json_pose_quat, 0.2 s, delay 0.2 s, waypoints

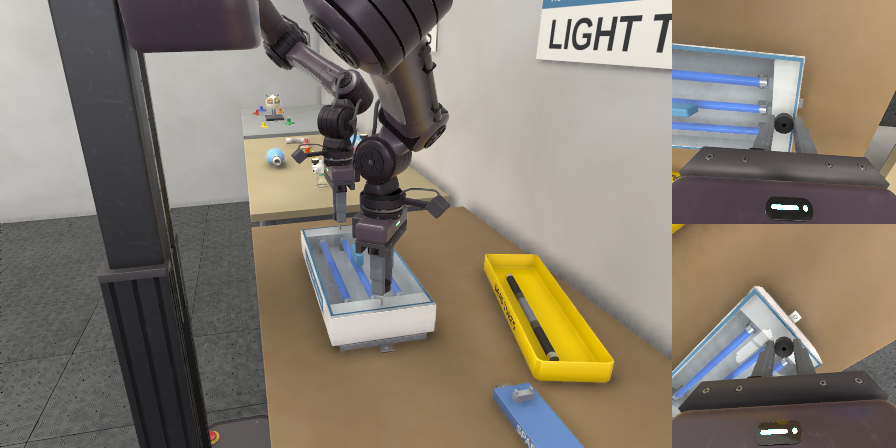R 292 -200 108, 0 0 -100, -58 -81 0, 26. L 291 131 103, 0 0 -100, 0 100 0, 26. Base. Camera 98 -844 483, 17 91 -38, 98 -20 -3
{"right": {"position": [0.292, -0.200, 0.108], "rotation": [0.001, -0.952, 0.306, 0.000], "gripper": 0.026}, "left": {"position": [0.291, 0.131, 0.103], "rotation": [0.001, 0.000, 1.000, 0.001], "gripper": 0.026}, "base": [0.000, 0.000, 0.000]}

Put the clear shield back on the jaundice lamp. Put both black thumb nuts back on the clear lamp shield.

{"right": {"position": [0.291, -0.197, 0.103], "rotation": [0.001, -0.960, 0.281, 0.000], "gripper": 0.000}, "left": {"position": [0.292, 0.131, 0.101], "rotation": [0.000, -0.013, 1.000, -0.002], "gripper": 0.000}}
